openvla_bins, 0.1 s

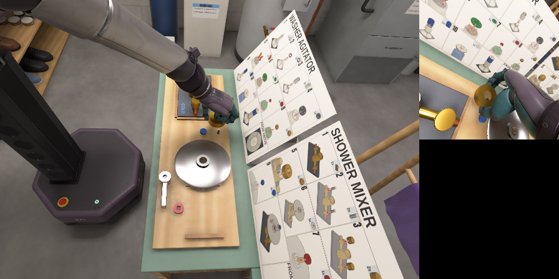R 25 -69 761, -8 54 84, 99 9 4, 50, tips 15 13 124, 24 79 125, 7 78 125, -10 42 56, -22 41 51. Base. Camera 668, 9 -53 -84

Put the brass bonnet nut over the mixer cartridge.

126 121 126 130 113 107 95 128 128 128 128 128 128 128 128 128 128 128 128 128 128 128 128 128 128
